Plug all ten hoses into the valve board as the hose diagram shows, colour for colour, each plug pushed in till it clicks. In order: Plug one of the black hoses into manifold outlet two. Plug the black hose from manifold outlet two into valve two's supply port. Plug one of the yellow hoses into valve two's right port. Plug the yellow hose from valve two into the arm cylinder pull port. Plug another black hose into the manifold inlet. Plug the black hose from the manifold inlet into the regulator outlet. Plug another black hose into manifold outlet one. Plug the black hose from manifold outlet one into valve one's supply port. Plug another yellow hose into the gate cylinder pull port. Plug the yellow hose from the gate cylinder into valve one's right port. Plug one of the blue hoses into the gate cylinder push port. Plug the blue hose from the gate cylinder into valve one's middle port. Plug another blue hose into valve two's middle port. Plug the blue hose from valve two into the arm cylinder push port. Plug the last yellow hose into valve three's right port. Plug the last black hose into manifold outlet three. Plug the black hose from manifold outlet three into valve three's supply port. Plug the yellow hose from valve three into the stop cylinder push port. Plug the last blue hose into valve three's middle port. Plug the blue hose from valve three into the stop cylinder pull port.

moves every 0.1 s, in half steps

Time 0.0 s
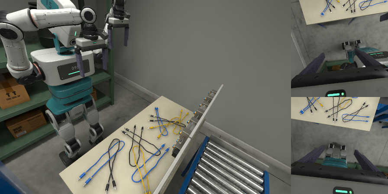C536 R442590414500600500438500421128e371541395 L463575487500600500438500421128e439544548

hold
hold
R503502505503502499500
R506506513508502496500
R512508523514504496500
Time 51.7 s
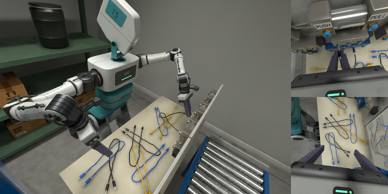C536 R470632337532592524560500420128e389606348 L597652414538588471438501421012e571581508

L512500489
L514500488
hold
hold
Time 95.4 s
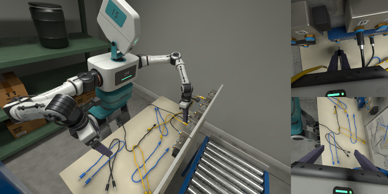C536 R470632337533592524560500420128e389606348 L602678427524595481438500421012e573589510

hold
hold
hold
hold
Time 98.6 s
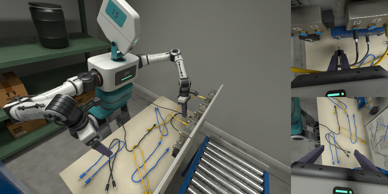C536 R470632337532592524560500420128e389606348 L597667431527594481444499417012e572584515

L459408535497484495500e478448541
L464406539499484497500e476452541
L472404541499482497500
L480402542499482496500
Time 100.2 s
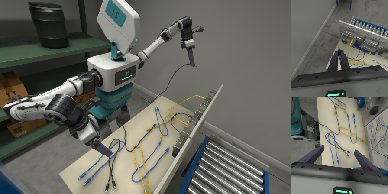C536 R470632337532592524560500420128e389606348 L593577464549587496493500400012e549554534

L524396529501482492500e468462469
L525398527501482492500e469464461
L525400527501482492500e469466452
L525406527501484492500e470470449
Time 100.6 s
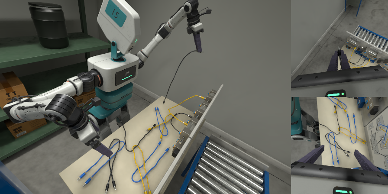C536 R470632337532592524560500420128e389606348 L598555470553585503507500400012e543546525

L520418523500486494500e471474447
L514444515502490494500e476480457
L510470507e483488474
L505488504501498498500
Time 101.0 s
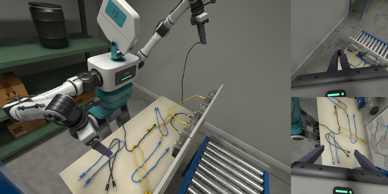C536 R470632337532592524560500420128e389606348 L601544473555583507513500401012e538541515

L502496501
hold
hold
hold
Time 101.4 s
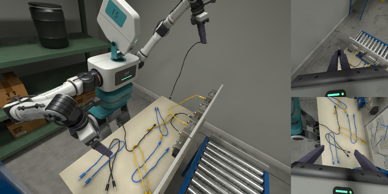C536 R470632337532592524560500420128e389606348 L601544473555583507513500401012e537541515

hold
hold
hold
hold
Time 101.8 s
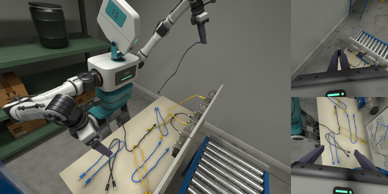C536 R470632337532592524560500420128e389606348 L601544473555583507513500401012e537541515

hold
hold
hold
hold
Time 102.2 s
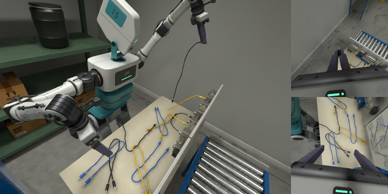C536 R470632337532592524560500420128e389606348 L601544473555583507513500401012e537541515

hold
hold
hold
hold
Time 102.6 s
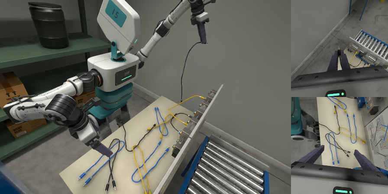C536 R470632337532592524560500420128e389606348 L601544473555583507513500401012e537541515

hold
hold
hold
hold
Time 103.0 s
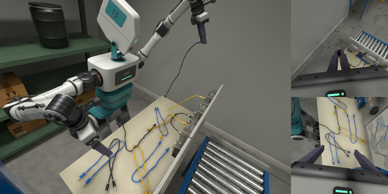C536 R470632337532592524560500420128e389606348 L601544473555583507513500401012e537541515

hold
hold
hold
hold
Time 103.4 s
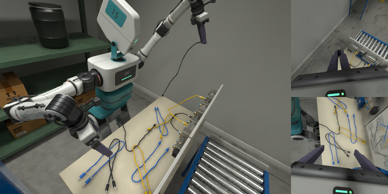C536 R470632337532592524560500420128e389606348 L601544473555583507513500401012e537541515

hold
hold
hold
hold
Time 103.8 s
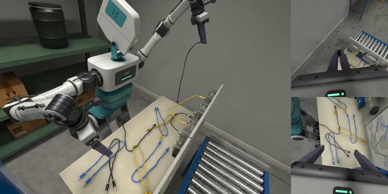C536 R470632337532592524560500420128e389606348 L601544473555583507513500401012e537541515

hold
hold
hold
hold
